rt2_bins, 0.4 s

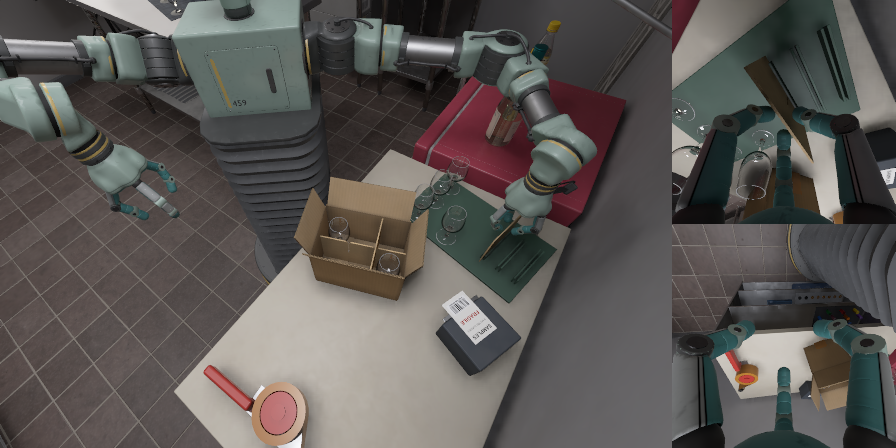R 390 -184 260, 2 21 -98, -35 92 19, 75, tips 0 -45 146, 40 23 146, -39 23 146. L 411 600 105, 0 0 -100, 79 61 0, 25, tips 0 20 147, 18 -10 147, -18 -11 146. Base. Camera 800 198 754, -55 -2 -83, 5 100 -6

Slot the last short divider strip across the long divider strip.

0 128 128 128 128 128 128 120 128 128 128 128 128 128 128 128 128 129 129 128 128 128 128 238 128 124 128 124 130 128 130 129 128 128 128 128
